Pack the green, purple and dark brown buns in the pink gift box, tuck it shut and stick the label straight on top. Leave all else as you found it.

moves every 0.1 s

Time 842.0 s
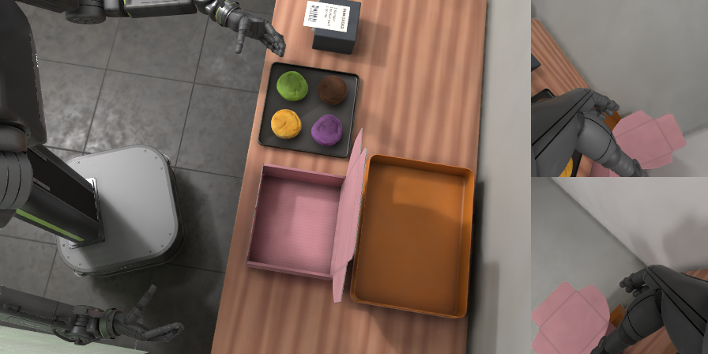C575 R449786256577485562559478422081t513490603i518589604m503590605r489590602l476588586e348755268 L499761396518483403402485485081t513510603i518411604m503411605r489410602l476412586e394772433

R499499500 L499499500
R499499501
R500499501 B501500498
R501500502500499500500 B501500496
R502500504 B502500494
R503500505500498500500 L499500501 B502501492
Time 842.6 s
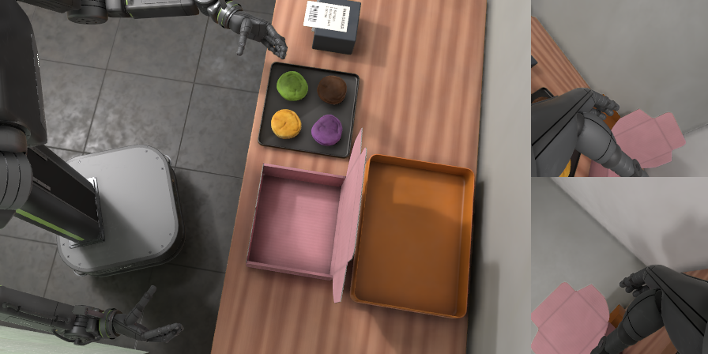C575 R449786256577485562558478422081t513490603i518589604m503590605r489590602l476588586e348755268 L501761394517483403402485486081t513510603i518411604m503411605r489410602l476412586e396772432

R504499505500498500500 B503501491
R505499506500497500500 B503501489
R505499507500497500500 B504501487
R506500508500496500500 B504501486
R507500509500496500500 B505501485
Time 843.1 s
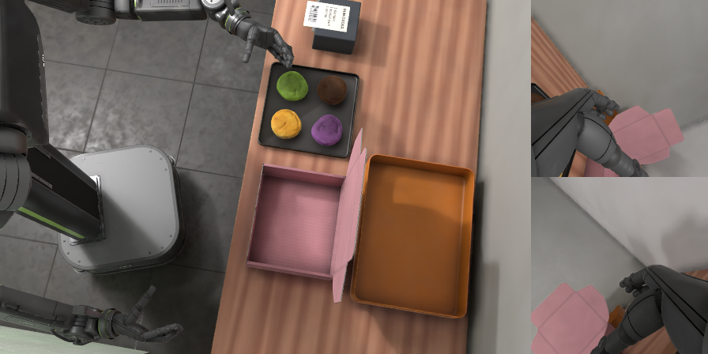C575 R448786256578485561558478421081t513490603i518589604m503590605r489590602l476588586e347756269 L504761390513483402402484490081t513510603i518411604m503411605r489410602l476412586e401772432

R508499510500495500500 B505501483
R509499511500495500500 B505501481
R509499511500495500500 B506501480
R509500512500495500500 B506501479
R510500513499495500500 B506501479
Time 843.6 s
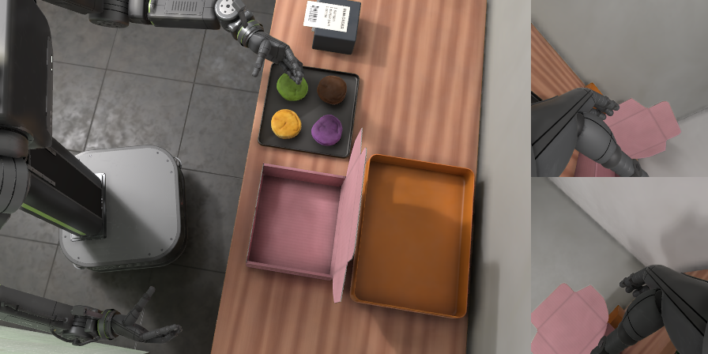C575 R448786255578485561558479421081t513490603i518589604m503590605r489590602l476588586e347756269 L509761380505483402401484497081t513510603i518411604m503411605r489410602l476412586e409772430

R511499513499494500500 B506501478
R510499513500494500500 B507502477
R510499514500494500500 B507502477
R511499514500494500500 B507501477
R512499514500494500500 B507501476
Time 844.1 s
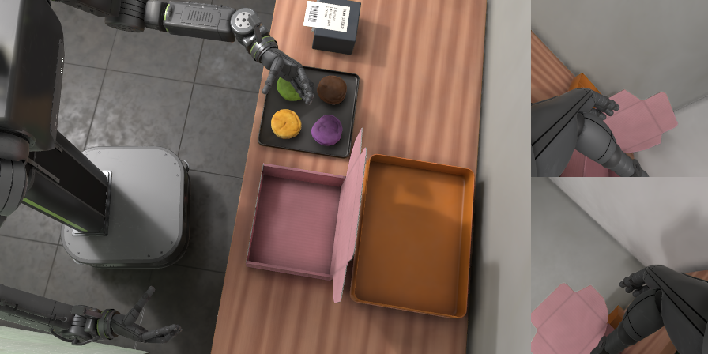C575 R448786255578485561558478421081t513490603i518589604m503590605r489590602l476588586e346757269 L515761369497483402401484506081t513510603i518411604m503411605r489410602l476412586e420772427

R511500513500494500500 B507502476
R511500514500494500500 B507502476
R511499515500494500500 B507501477
R511499514500494500500 B507501477
R510499513500494500500 B507501478
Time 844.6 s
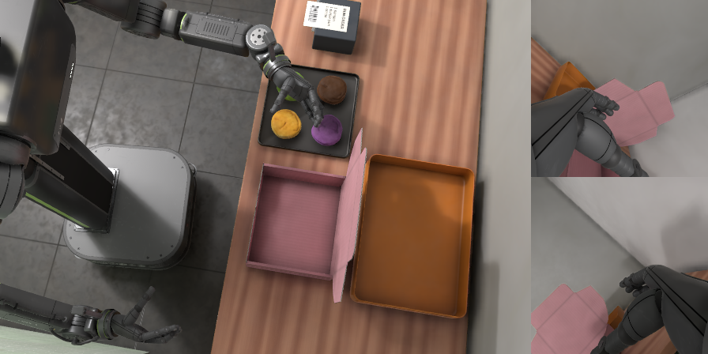C575 R448786255578485561557479421081t513490603i518589604m503590605r489590602l476588586e345758270 L520761355487483402402484516081t513510603i518411604m503411605r489410602l476412586e430772423

R510500512500494500500 B506501478
R510499512499494500500 B506501479
R509499512499495500500 B506502480
R509499512500495500500 B506502482
R508499511500495500500 B505501483
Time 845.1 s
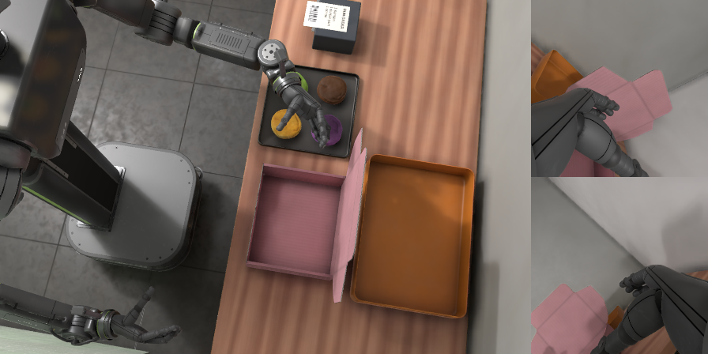C575 R448786255578485561557478421081t513490603i518589604m503590605r489590602l476588586e345759270 L522761346480483404404484523081t513510603i518411604m503411605r489410602l476412586e438772419

R507499510500496500500 B505501484
R506499508500496500500 B504501485
R506500508500496500500 B504501487
R505500508 B503500489
R505500507500497500500 B503500491
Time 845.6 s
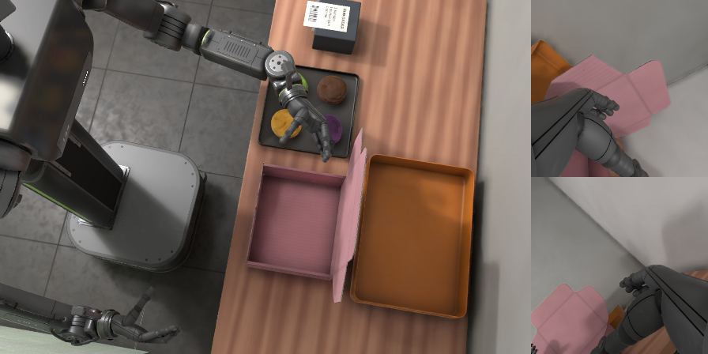C575 R448787255578485561558479421081t513490603i518589604m503590605r489590602l476588586e344760270 L524761338475483405405484528081t513510603i518411604m503411605r489410602l476412586e444772416

R504499506 B502501492
B502501494
R501499504499499500500 B501500496
R501499503 L499499501 B501500498
hold
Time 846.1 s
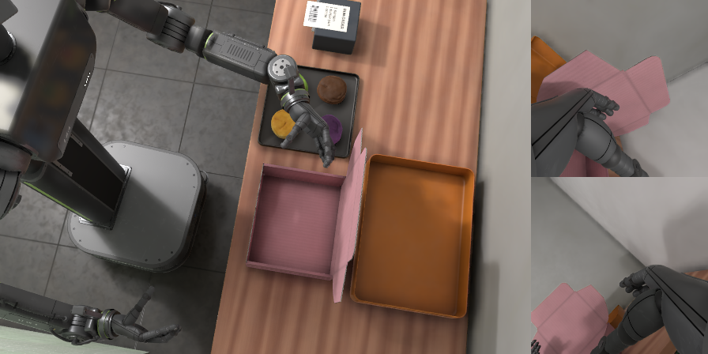C575 R448786256578485561558478421081t513490603i518589604m503590605r489590602l476588586e344760271 L524761335473483405406484530081t513510603i518411604m503411605r489410602l476412586e446772415

hold
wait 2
R499499501 L499499501
Re498502499 Le501503502
R499498501e495505499 L499498501e503507504
Re493509498 Le504512505
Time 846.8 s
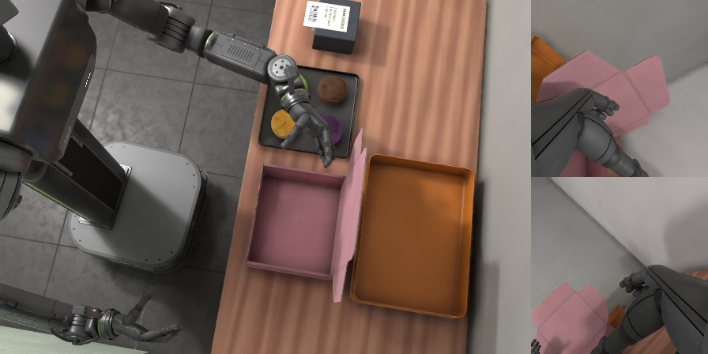C575 R448786256578485561558478421081t513490603i518589604m503590605r489590602l476588586e344760270 L524761335473483405406484530081t513510603i518411604m503411605r489410602l476412586e447772415

Re491511498 Le505515506
R499499501e491513498 Le506517507
Re492514498 L499499501e507517507
Re493513498 L499500501e506516506
Re494511498 L499500501e505513505
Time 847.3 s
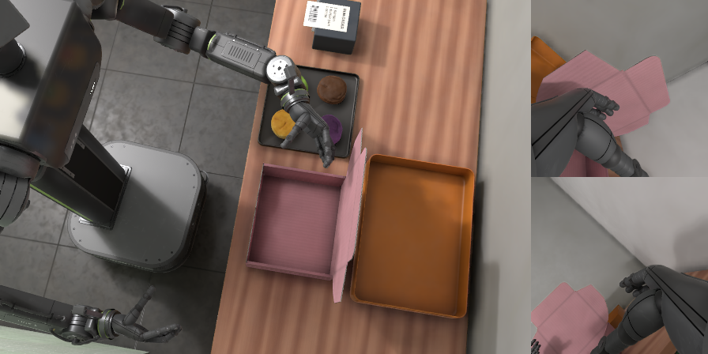C575 R448786256578485561558478421081t513490603i518589604m503590605r489590602l476588586e340765270 L524761335473483405406484530081t513510603i518411604m503411605r489410602l476412586e449779418

R499500501 Le504508503
hold
hold
hold
hold
R501500500
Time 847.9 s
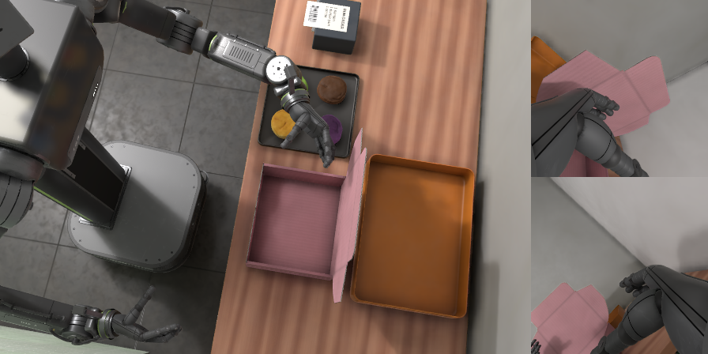C575 R448786256578485561558478421081t513490603i518589604m503590605r489590602l476588586e339767269 L524761335473483405406484530081t513510603i518411604m503411605r489410602l476412586e450781419

R506502497501502500500
R514504492502504501500
R523508487503506503500e517512494
R534511483504508505500e524514490
R544514479505510506500e532517488
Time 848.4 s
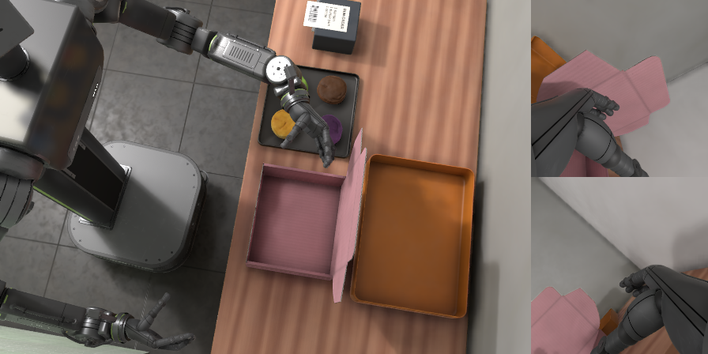C575 R457789251582486555553483417081t513490603i518589604m503590605r489590602l476588586e345771268 L524761335473483405406484530081t513510603i518411604m503411605r489410602l476412586e450781419

R554516477506510508500e541520488
R563517477507509511500e549520486
R571517478508508514500e557518484
R578515482509505517500e563514482
R583512487509502520500e569508480
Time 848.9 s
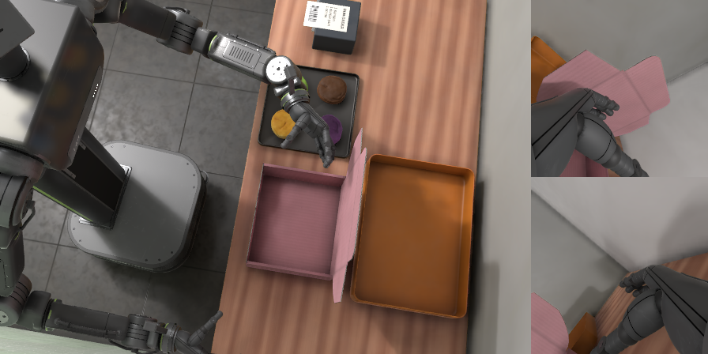C575 R486797241589495544544501410081t513490603i518589604m503590605r489590602l476588586e366779261 L524761335473483405406484530081t513510603i518411604m503411605r489410602l476412586e450781419

R585507493508497522500
R584500499507492524500
R580491504505487525500e577483478
R573480507504484525500e575475478
R563467511503480523500e572466479
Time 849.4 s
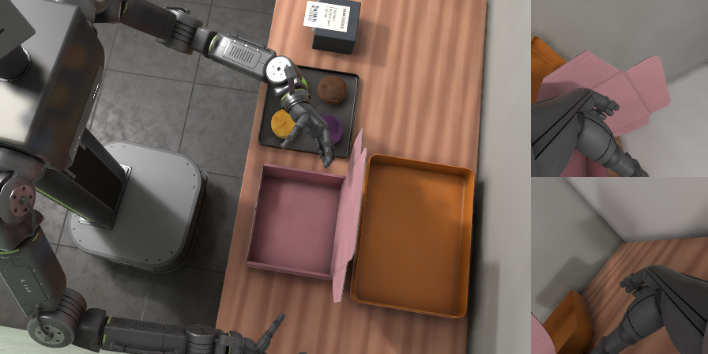C575 R520796242580519557552525419081t513490603i518589604m503590605r489590602l476588586e397775251 L524761335473483405406484530081t513510603i518411604m503411605r489410602l476412586e450781419

R552455511501477520500e566458479
R540444510500475517500e560451479
R529434509500474514500e552446481
R518427507500474510500e545444483
R508422505500475507500e537444486
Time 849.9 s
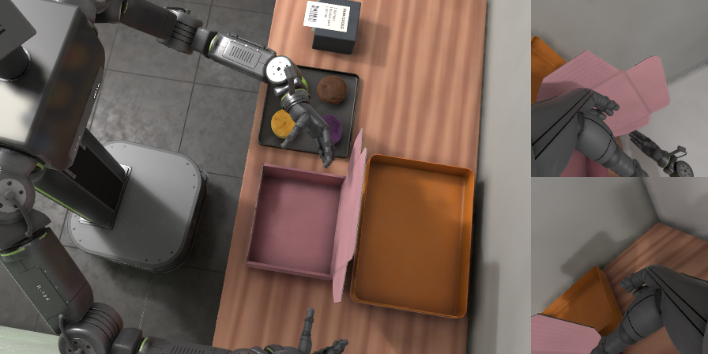C575 R534773246549533581571540441081t513490603i518589604m503590605r489590602l476588586e421755243 L524761335473483405406484530081t513510603i518411604m503411605r489410602l476412586e450781419

R499421503500476504500e529445488
R493423501500478501500e523449491
R489429500501481499500e517455493
R487438500501484498500e513463496
R487448500501486497500e509469498
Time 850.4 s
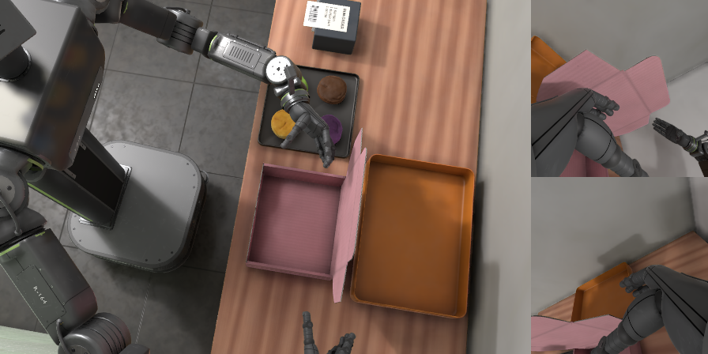C575 R531745247526532591583541462081t513490603i518589604m503590605r489590602l476588586e429735239 L524761335473483405406484530081t513510603i518411604m503411605r489410602l476412586e450781419

R488460500500489497500e507476499
R491473500500493498500e505484500
R494485501
hold
hold
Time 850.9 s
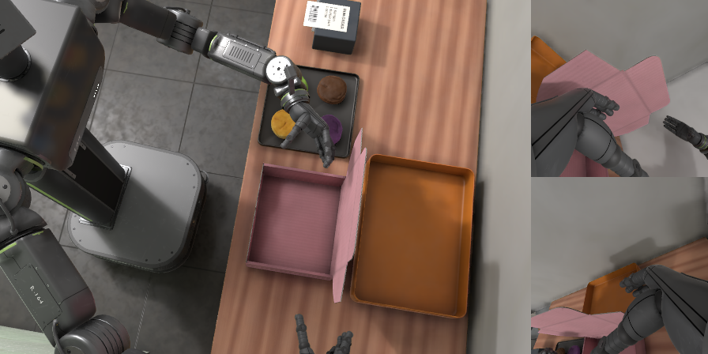C575 R528734246517532593587539471081t513490603i518589604m503590605r489590602l476588586e430729238 L524761335473483405406484530081t513510603i518411604m503411605r489410602l476412586e450781419

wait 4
R498499502
hold
hold
R498499502
hold
hold
hold
Lt500502500i500497499m500499500
Lt500508496i500491495m500494497r500497499l500499499
Lt499514492i500485491m500490494r500490495l499494496
Lt498516489i500485489m500484489r500487492l499491493
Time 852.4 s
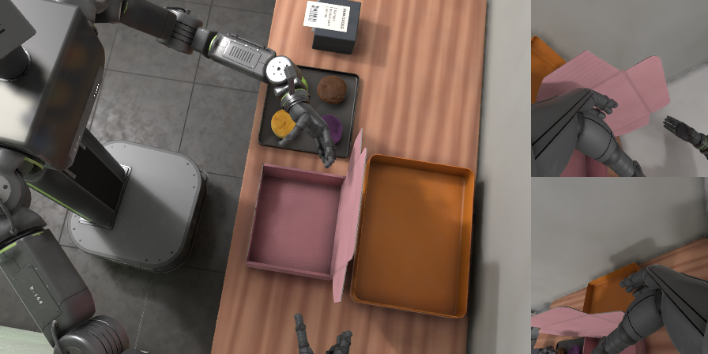C575 R528734247517532593587539471081t513490603i518589604m503590605r489590602l476588586e430729238 L524761335473483405406484530081t512518599i518404601m503405602r489406601l476411585e450781419

Lt500513490i500486489r500487490l498485487
Li500492492m500491493
Lm500494495r500493494
Lt500501498r500495496l499496496
Lt500499501i500503502m500502502r500501501l501502502
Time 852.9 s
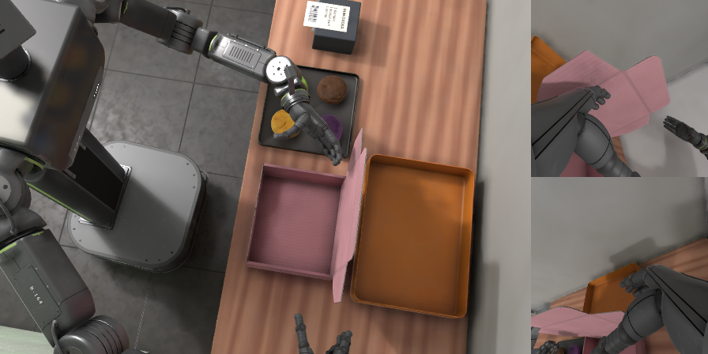C575 R528734247517532593587539471081t513490603i518589604m503590605r489590602l476588586e430729238 L524761335473483405406484530081t512531589i518390590m503390591r489391589l474397572e450781419

L500501503501499499500t500494506i500509507m500509507r500509507l502507507
L501504506503499499500t500489509i500512509m500512509r500512509l502511510
L503508510506498497500t500489507i500512508m500512508r500512508l501505504
L504512515509497496500i500506504m500505504r500505503l500504503
L507517520513495494500t500495503i500505503m500505503r500504503
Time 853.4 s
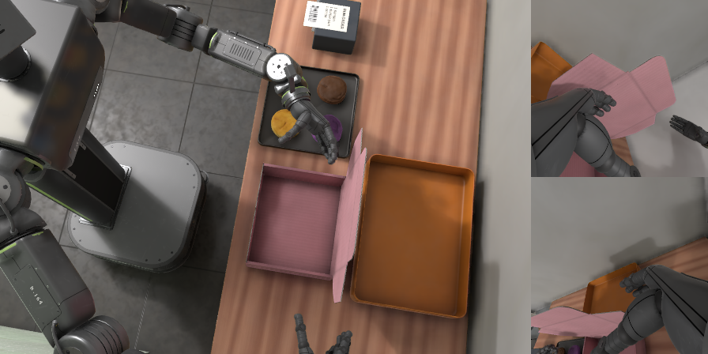C575 R528734247517532593587539471081t513490603i518589604m503590605r489590602l476588586e430729238 L525763338475489404405485527081t512519598i518404600m503403601r489404599l477409583e450781422

L508522524516493493500t500495503l499500500
L510525527518492492500t500496502i500505502m500504501
L510526529520492491500t500506496i500501500m500501500
L510527529520492491500t500501499i500500501
L510527528521492491500t500486504i500504502m500503501
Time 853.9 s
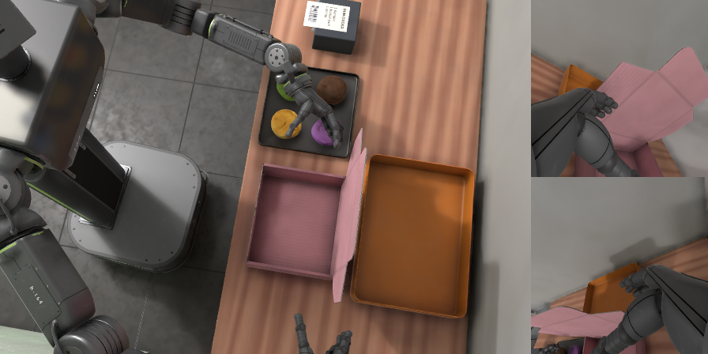C575 R528734247517532593587539471081t513490603i518589604m503590605r489590602l476588586e430729238 L530773347484514402402490515081t512518600i518408602m503407603r489406601l477410585e449778431

L510527527520492491500t501467506i500515503m500508501
L510526527520492491500t500504498i500499499m500499500
L510526528520492491500t500511498i500494499m500498501r500501500
L510526527521492491500t500515497i500491498m500495500l499497498
L510527527521492491500
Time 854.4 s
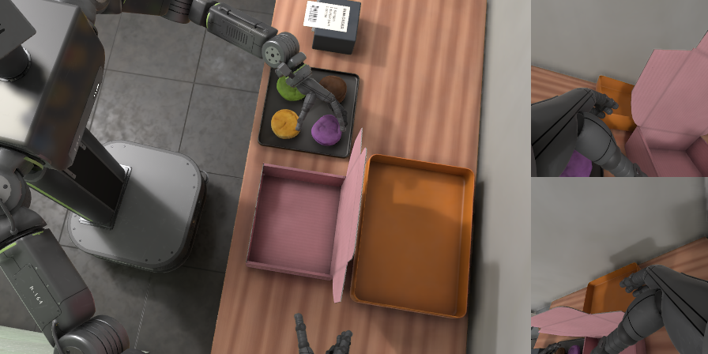C575 R528734247517532593587539471081t513490603i518589604m503590605r489590602l476588586e430729238 L535787360500546411400502501081t512513602i518408603m503408604r489407601l477409584e447775438

L510528527520492491500r500499500l500498499
L509526526519492492500
L508524523517493492500l500501500
L506518518513495494500l500501501
L504512513509496496500
